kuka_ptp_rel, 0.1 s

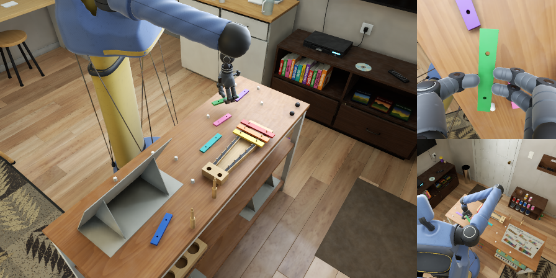R joints 86 24 -119 119 -64 -18 -127, 540 -57 65, 1 -1 -100, 63 -78 1, 20, tips 0 -23 159, 15 20 160, -15 20 160. Torso joints 863. Base. Camera 700 -1465 1131, -13 71 -70, 98 18 1

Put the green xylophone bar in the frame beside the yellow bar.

PTP_REL {A1 0.31, A2 2.19, A3 0.12, A4 -0.09, A5 -0.05, A6 0.42, A7 1.64}
GRIP(5.8)
